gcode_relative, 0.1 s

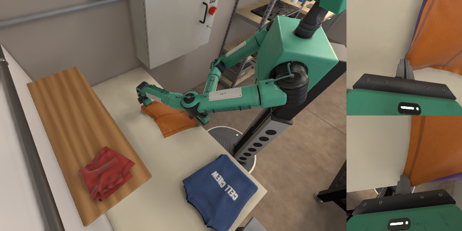R 364 156 794, 3 5 -100, 82 -57 0, 0. L 775 135 831, 10 -15 -98, -81 56 -17, 3. Base. Camera 405 824 1776, 13 -57 -81, -96 -29 5

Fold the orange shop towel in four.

T1 G91 G1 X0.0 Y0.0 Z0.0 A0.0 B0.0 C0.0 S0.5
T2 G91 G1 X-4.2 Y1.4 Z0.2 A0.4 B0.8 C0.0 S0.0
